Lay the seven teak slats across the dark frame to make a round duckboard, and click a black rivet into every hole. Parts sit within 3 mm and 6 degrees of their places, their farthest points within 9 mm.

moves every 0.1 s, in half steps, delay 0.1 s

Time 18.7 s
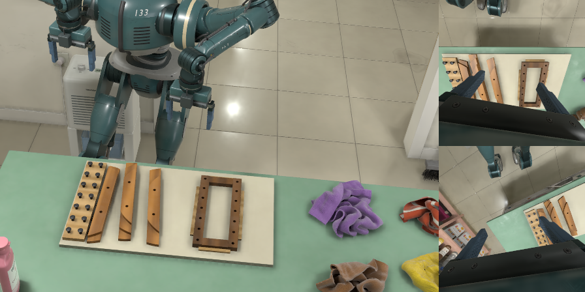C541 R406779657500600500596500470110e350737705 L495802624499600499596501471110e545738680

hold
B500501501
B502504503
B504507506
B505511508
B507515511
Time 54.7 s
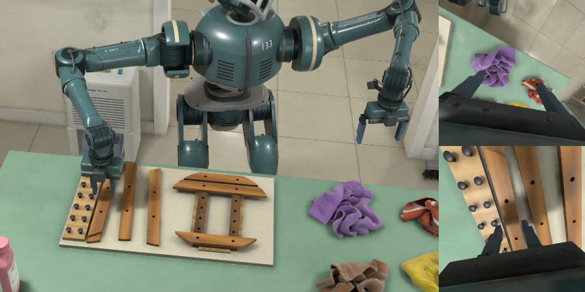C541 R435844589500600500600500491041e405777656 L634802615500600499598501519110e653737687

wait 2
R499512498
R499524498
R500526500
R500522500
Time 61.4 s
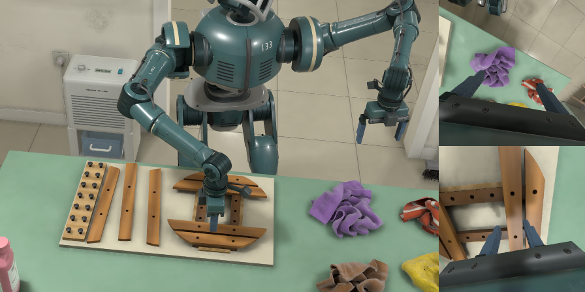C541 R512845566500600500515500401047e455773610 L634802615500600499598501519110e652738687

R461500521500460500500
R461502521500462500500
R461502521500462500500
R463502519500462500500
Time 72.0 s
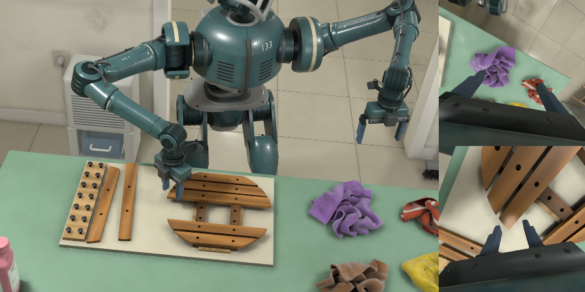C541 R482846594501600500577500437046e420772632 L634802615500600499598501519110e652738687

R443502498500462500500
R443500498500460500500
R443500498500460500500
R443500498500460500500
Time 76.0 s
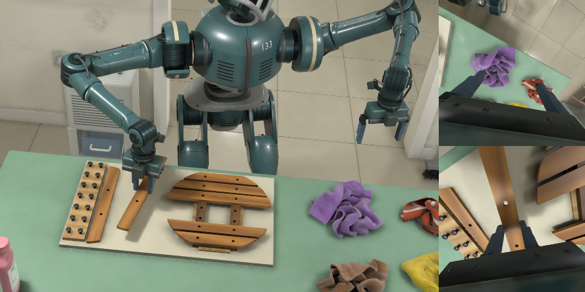C541 R466841591499600500594501465035e413773641 L634802615500600499598500519110e652737687

R553500492499538498500e531488461
R553500492499536498500e533484462
R554498494500536500500
R554498494500538500500
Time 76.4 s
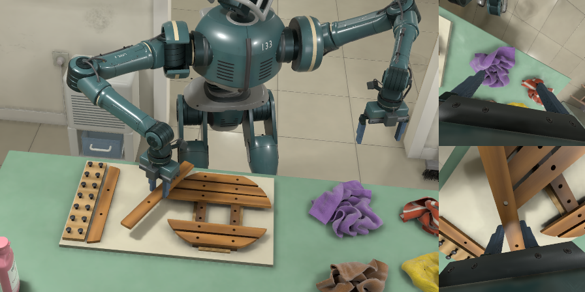C541 R478842590499600500580501441035e420771633 L634802615500600499598500519110e652738687

R554498494500538500500
R554500494500538500500
R554500494499538498500
R554500494499536498500
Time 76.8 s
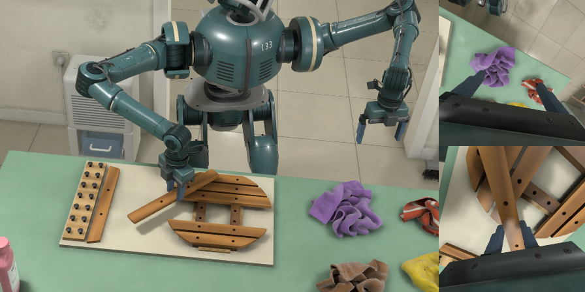C541 R490842588500600500560500420035e428770625 L634802615500600499598500519110e652737687

R553500495500536500500
R553500492500538500500
R553498492500538500500
R554498494500536500500
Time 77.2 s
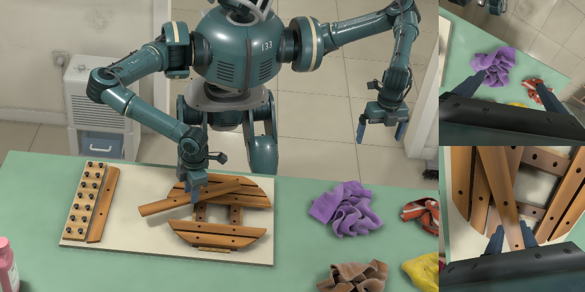C541 R501842586500600501535501406035e437769619 L634802615500600499598500519110e652737687

R554498494499536498500e544492476
R554500494499538498500e545492478
R553500492500538500500e548494479
R550504494500536500500
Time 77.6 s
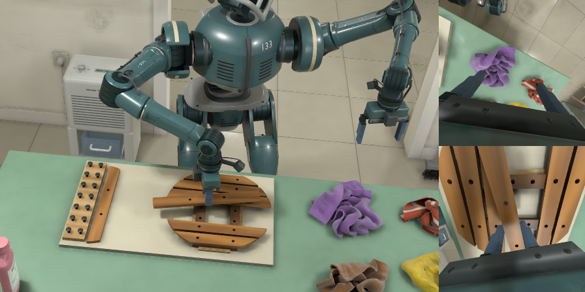C541 R513842585500600501508501400035e447768614 L634802615500600499598500519110e652737687

R539512496500528500500
R524520498500518500500
R511516498
hold
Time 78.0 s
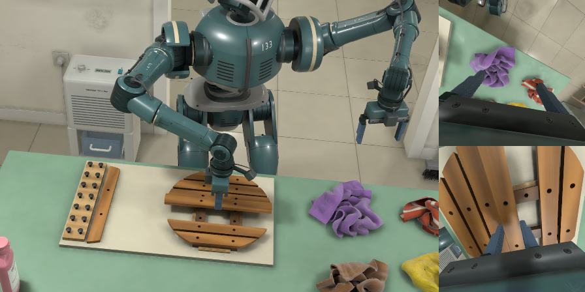C541 R519845584500600501493501400035e453769611 L634802615500600499598500519110e652737687

hold
hold
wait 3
R500502500500502500500
R500506500497502499500
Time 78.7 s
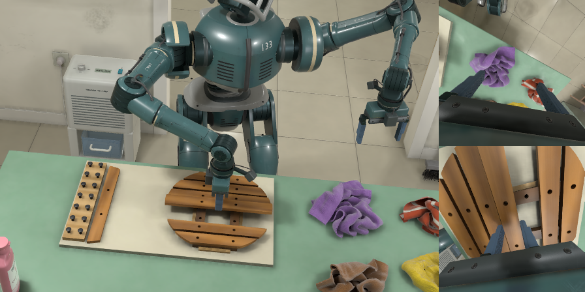C541 R519845584500600501493501400035e453770611 L634802615500600499598501519110e652737687

R500510500
R500512500
R500510500
R500506500
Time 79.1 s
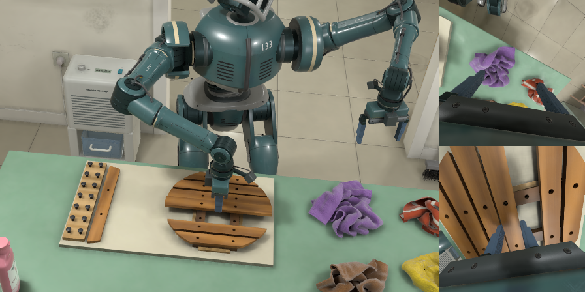C541 R519847584500600500492500400035e453771611 L634802615500600499598501519110e652737687

hold
R500502500500500500510
R500500500500500500507
hold
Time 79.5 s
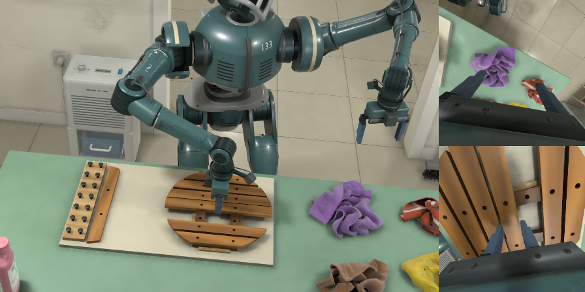C541 R519848584500600500492500400044e453771611 L634802615500600499598501519110e652737687

hold
hold
hold
R488488500500492500500
R473478502500482500500
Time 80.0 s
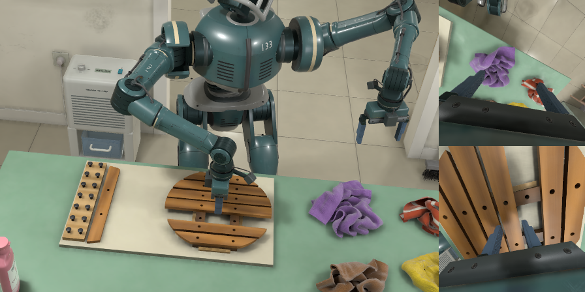C541 R518847584500600500495500400042e452770612 L634802615500600499598501519110e652737687

R453484502500472500500
R437496502500464500500
R428502503500462500500
R429502505501464502500
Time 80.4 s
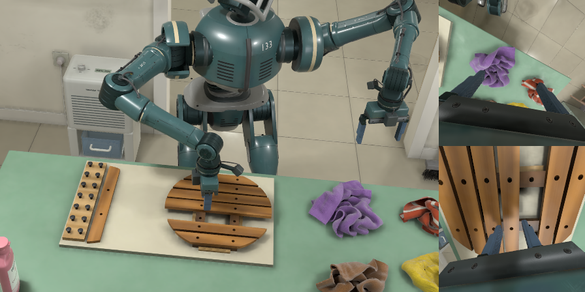C541 R506845585501600499519499402042e441770616 L634802615500600499598501519110e652737687

R430502504501464502500
R429502502500462500500
R428502503500462500500e451500535
R429500505500462500500
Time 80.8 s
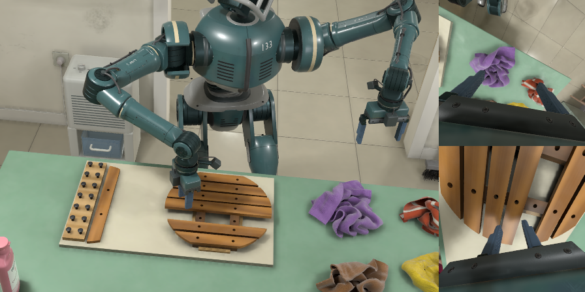C541 R490845586501600500545499411042e429771624 L634802615500600499598501519110e652737687

R430500504500464500500
R429502502501464502500
R429502502501462502500
R429502502500462500500
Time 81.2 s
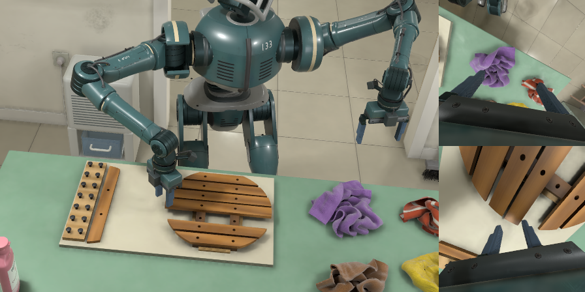C541 R475846586500600500568500427042e419772633 L634802615500600499598501519110e652737687

R429502505500462500500
R429500505500462500500
R429500502501464502500
R429502502501464502500
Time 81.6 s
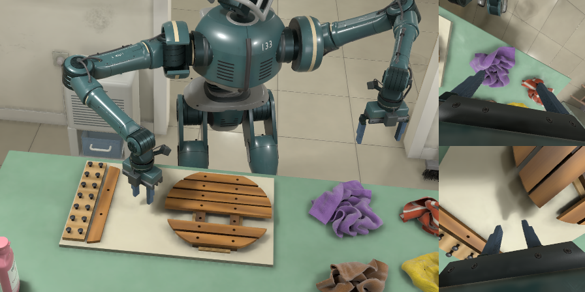C541 R460846587501600500586499449042e412775642 L634802615500600499598501519110e652737687

R430502504500462500500
R430502504500462500500
R430500504500462500500
R432500503500464500500
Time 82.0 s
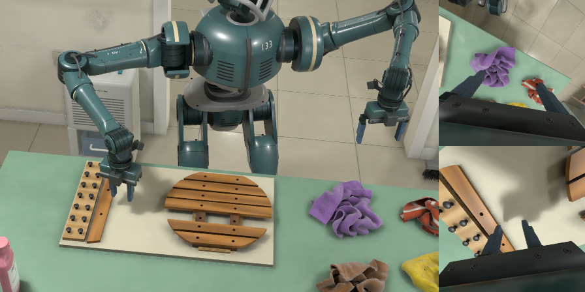C541 R444846588501600500597499474042e407777651 L634802615500600499598501519110e652737687

R444502503498470501500
R457502502499478503500
R478500501501488502500
hold
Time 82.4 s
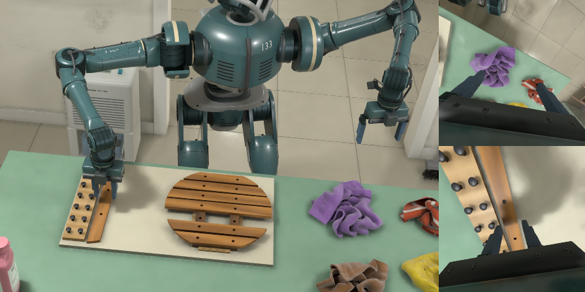C541 R435846589500600500600500491042e405778655 L634802615500600499598501519110e652737687

hold
hold
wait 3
R500502512510500508460
R498504524519500517500
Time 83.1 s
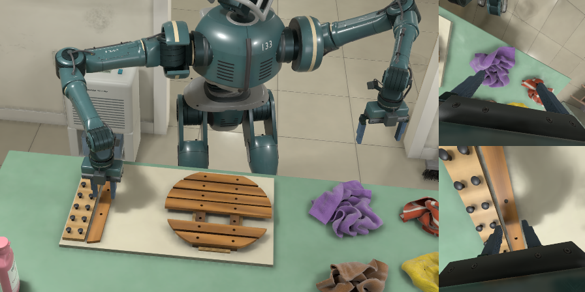C541 R435846590498600503600502491040e405777654 L634802615500600499598500519110e652737687

R498506532527498522500e518488467
R498506536529498525500e521484460
R496504537529500525500
R496506537529500525500
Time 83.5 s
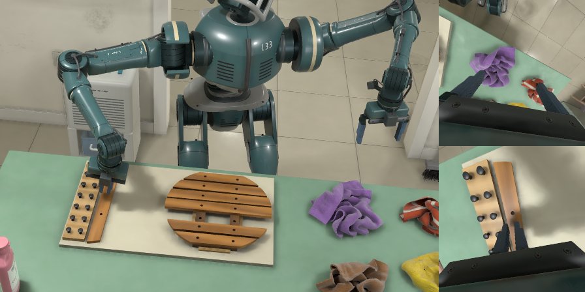C541 R435848597481595523598521494004e409775647 L634802615500600499598500519110e652737687

R499504533528500523500
R501504530523500519500
R499510519513500511500
R500518507
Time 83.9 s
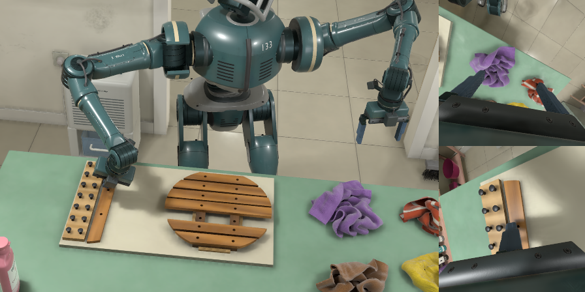C541 R434849603468587537594535499000e413775641 L634802615500600499598501519110e652737687

R500516500
R501510497500500500500
R503506498
R507502500
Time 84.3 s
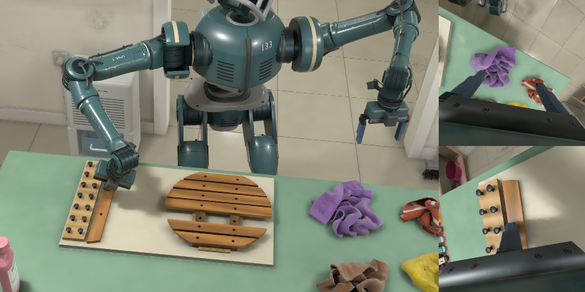C541 R434851603468587538594535499000e414776640 L634802615500600499598501519110e652737687

R512502500
R512502500
R511502498
R509500499500500500540
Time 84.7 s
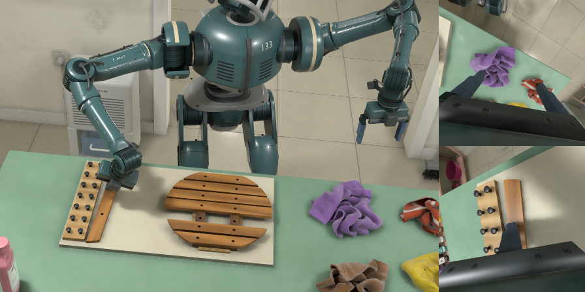C541 R437851603468587538594535499000e414775639 L634802615500600499598501519110e652737687

R506492499499500498500
R503480498495500496540
R501474490486502487537
R501476481477502481500
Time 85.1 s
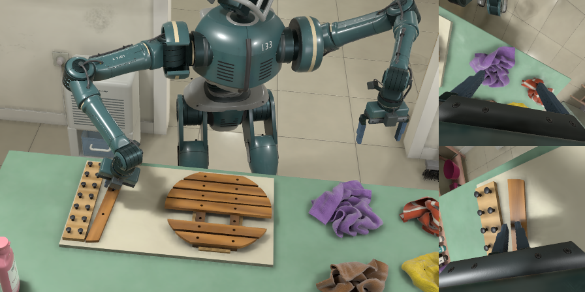C541 R438848602472590534595531497024e413775641 L634802615500600499598501519110e652737687

R499486470472502477500
R499496463472502477500
R500502461472502477500
R498502462473502478500
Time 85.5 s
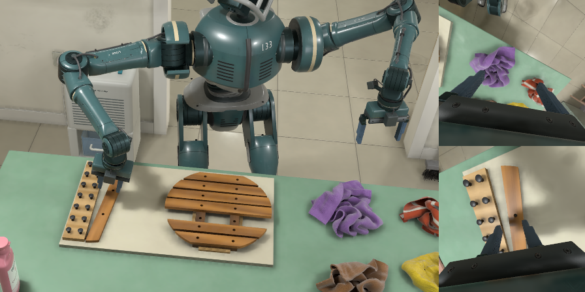C541 R438846595488598515599513491043e408776650 L634802615500600499598501519110e652737687

R498502464476502479500
R498500469479502484500
R501500481488500491500
R501500495495500496500
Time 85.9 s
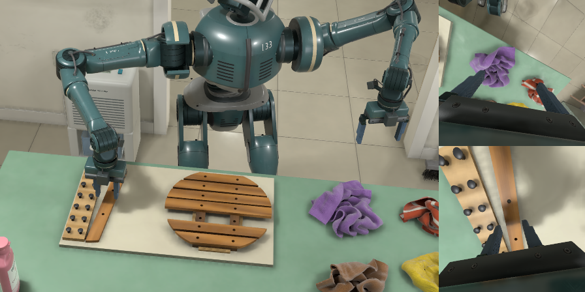C541 R437846588500600500599500489043e405777654 L634802615500600499598501519110e652737687

R500500500
hold
hold
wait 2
R501514502500504500500
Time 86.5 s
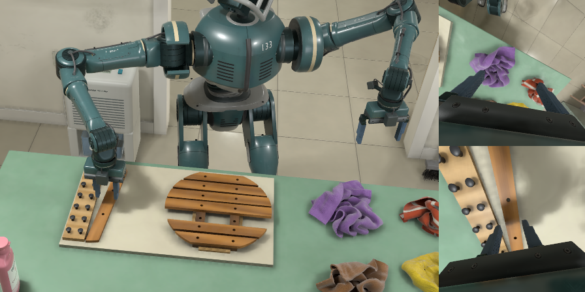C541 R437846588501600500599499489043e405777655 L634802615500600499598501519110e652737687

R501526502501508502500
R501528502501508502500
R503522501500506500500
R500516500
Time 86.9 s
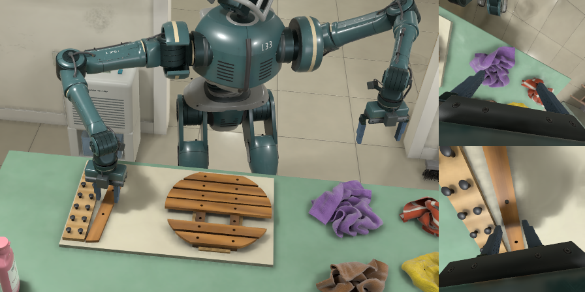C541 R437851589500600500599500484043e406778653 L634802615500600499598501519110e652737687

R500512500
hold
R500502500
R500500500500500500479
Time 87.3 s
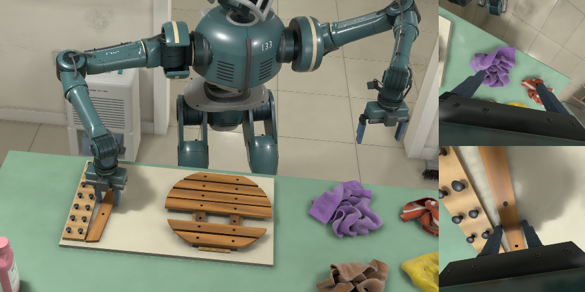C541 R438853589500600500599500483043e406778653 L634802615500600499598501519110e652737687

hold
hold
hold
hold
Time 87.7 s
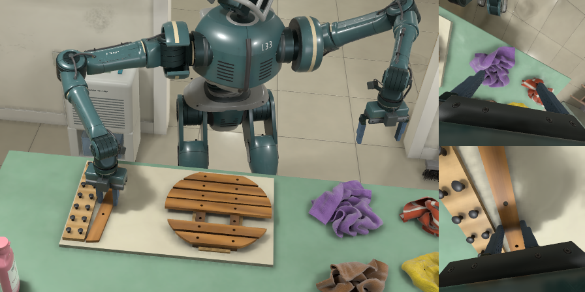C541 R438853589500600500599500483035e406778653 L634802615500600499598501519110e652737687

hold
R500482500
R502462499500502500500
R512446497500510500500
R527444495500520500500
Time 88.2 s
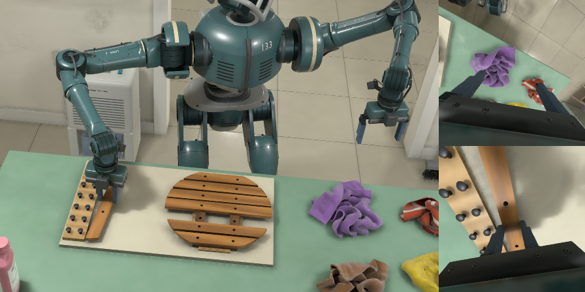C541 R438848589500600500598500482035e406777654 L634802615500600499598500519110e652737687

R551462491500528500500e514482473
R567486488500536500500e523478456
R575498486500538500500e526486453
R578500487500538500500e529490451
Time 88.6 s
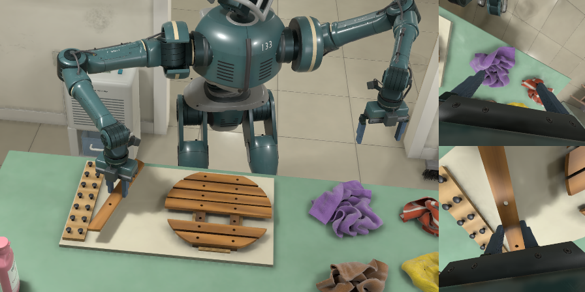C541 R450841586500600500592500460035e410774646 L634802615500600499598500519110e652738687

R578500487500540500500e532486451
R578500487500540500500
R575500486499540498500
R575500486499538498500
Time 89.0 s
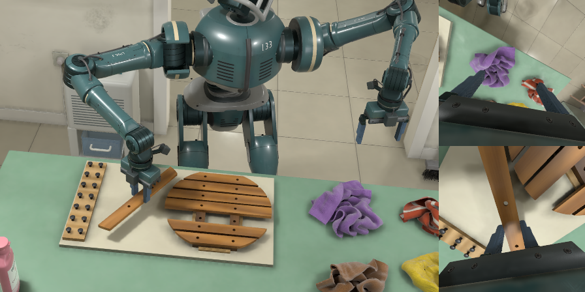C541 R466842583499600500576501435035e417771635 L634802615500600499598500519110e652737687

R578500487500538500500
R578500487500540500500
R577498485499540498500e551488456
R576498488499540498500
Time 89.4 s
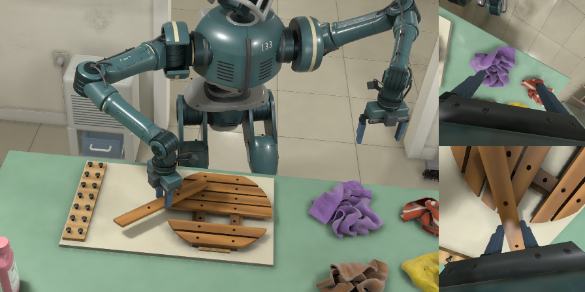C541 R483842580500600500553500415035e428770625 L634802615500600499598500519110e652737687

R576498488500540500500
R578500487500538500500
R577500485500538500500
R575500486499540498500
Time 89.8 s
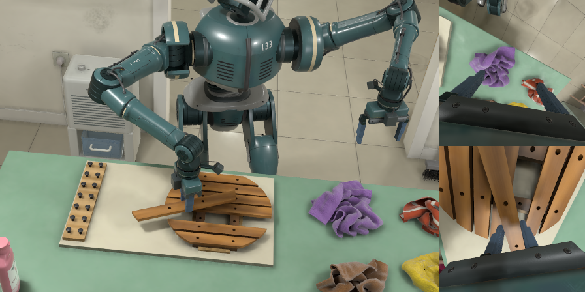C541 R500842577500600501527501404035e441769616 L634802615500600499598500519110e652737687

R576500488499540498500
R574502487500536500500
R555512491500528500500e552502481
R534520494499518498500e535502489
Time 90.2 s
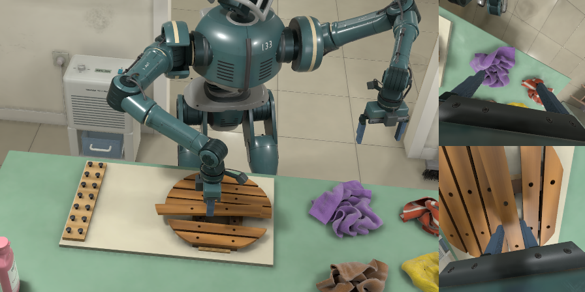C541 R516842574500600501499501400035e454769611 L634802615500600499598500519110e652737687

R514516496e518502494
R503504498500502500500e502504499
Re500500500
hold
